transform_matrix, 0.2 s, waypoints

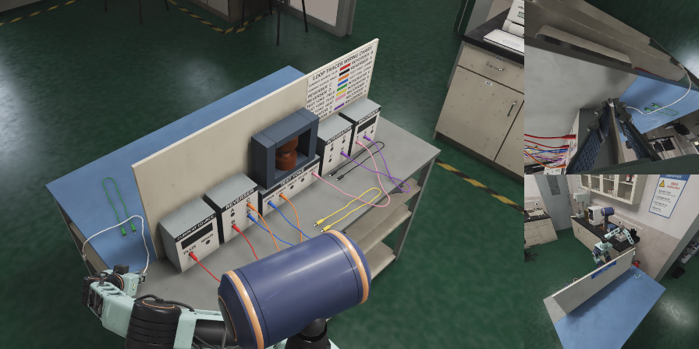R 573 148 886, 39 -52 -76, 81 59 1, 11. Base. Camera -254 390 2096, 52 -49 -70, -68 -73 0
matrix: -0.447 0.806 0.388 0.573 0.620 0.592 -0.516 0.148 -0.645 0.010 -0.764 0.886; gripper: 0.011
base: 0.000 0.000 0.000

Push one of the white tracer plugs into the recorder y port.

matrix: -0.386 0.872 0.299 0.519 0.697 0.489 -0.525 0.148 -0.604 0.006 -0.797 0.885; gripper: 0.000
